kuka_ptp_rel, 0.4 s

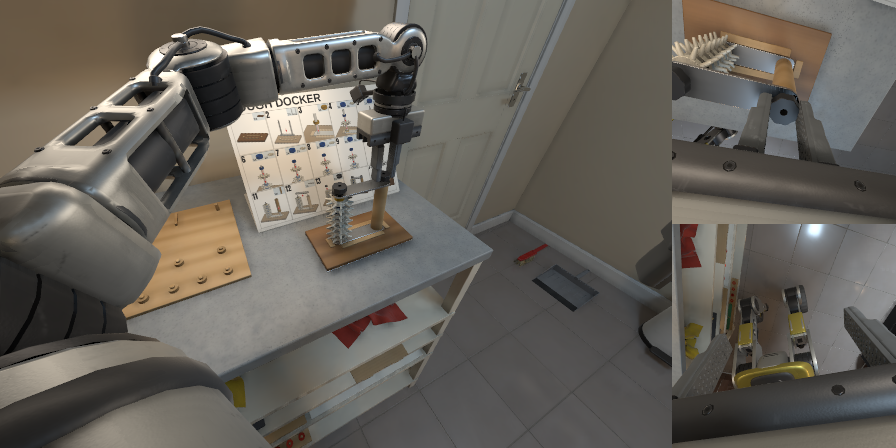R joints 108 35 -66 113 -61 114 -93, 319 -122 288, 0 0 -100, 0 -100 0, 110. L joints 104 36 -98 71 -80 95 96, 544 235 164, 1 0 -100, 88 -47 0, 25. Torso joints 411. Base. Head 35 40. Camera 110 49 414, 63 44 -64, 57 -82 0

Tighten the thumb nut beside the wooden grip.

R: PTP_REL {A1 0.13, A2 -0.06, A3 0.05, A4 -0.17, A5 0.11, A6 0.11, A7 -0.02}
L: PTP_REL {A1 -0.35, A2 -0.17, A3 0.85, A4 -0.16, A5 -0.54, A6 0.72, A7 -45.17}
L: GRIP(17.0)
SET_torso({t1 -1.1})
